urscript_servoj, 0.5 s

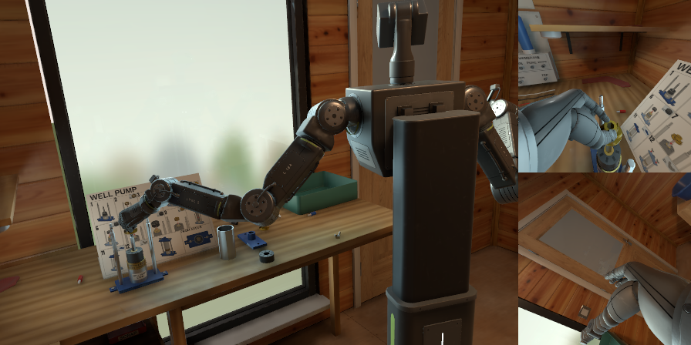R joints -12 25 58 131 77 -56 77, 399 -432 461, 75 65 12, 66 -74 -16, 81, tips 13 -10 103, 18 89 104, 3 90 105, -11 90 102, -24 88 86. L joints -14 40 62 76 20 -53 68, 261 808 203, 61 21 -77, 32 -95 0, 7, tips 14 -26 104, 13 -52 105, 6 -38 53, -8 -35 47, -18 -35 43. Torso joints 893. Base. Camera -973 601 656, 95 -17 -26, -20 -98 -8
servoj([-0.2138, 0.4299, 1.0106, 2.2908, 1.3497, -0.9848, 1.3422]) # right
rq_move(0) # right
set_thumb([0.013, -0.010, 0.103]) # right
set_index([0.018, 0.089, 0.104]) # right
set_middle([0.003, 0.090, 0.105]) # right
set_ring([-0.011, 0.090, 0.102]) # right
set_little([-0.024, 0.088, 0.086]) # right
servoj([-0.2394, 0.6904, 1.0801, 1.3254, 0.3450, -0.9198, 1.1946]) # left
rq_move(234) # left
set_thumb([0.014, -0.026, 0.104]) # left
set_index([0.013, -0.052, 0.105]) # left
set_middle([0.006, -0.038, 0.053]) # left
set_ring([-0.008, -0.035, 0.047]) # left
set_little([-0.018, -0.035, 0.043]) # left
set_torso([0.893])
set_base([0.000, 0.000, 0.0000])

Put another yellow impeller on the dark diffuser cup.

servoj([-0.2143, 0.4284, 1.0105, 2.2905, 1.3504, -0.9842, 1.3402]) # right
servoj([-0.2363, 0.6747, 1.0497, 1.2696, 0.3387, -0.8449, 1.2022]) # left
rq_move(255) # left
set_thumb([0.014, -0.035, 0.101]) # left
set_index([0.014, -0.042, 0.102]) # left
set_ring([-0.009, -0.035, 0.047]) # left
set_base([0.000, 0.000, -0.0001])
